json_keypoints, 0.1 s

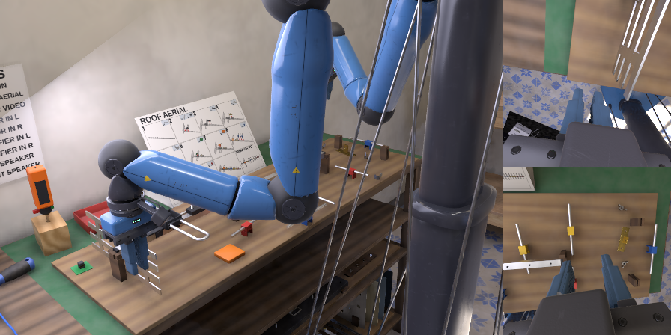R 507 -452 259, 23 -13 -96, 14 -98 17, 39. L 314 431 138, 0 0 -100, -1 -100 0, 14. Base. Camera -416 831 666, 65 -65 -38, -72 -69 -4
{"right": {"points": [479.2, -436.3, 375.1, 503.0, -423.1, 254.6, 511.3, -480.7, 264.4]}, "left": {"points": [314.7, 430.8, 258.5, 314.1, 413.8, 138.5, 314.5, 447.4, 138.4]}, "base": [0.0, 0.0, 0.000]}

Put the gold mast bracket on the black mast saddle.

{"right": {"points": [488.3, -503.8, 380.6, 510.2, -490.0, 259.8, 509.3, -548.4, 267.3]}, "left": {"points": [314.7, 430.7, 258.7, 314.1, 413.8, 138.7, 314.5, 447.4, 138.6]}, "base": [-0.1, 0.0, 0.000]}
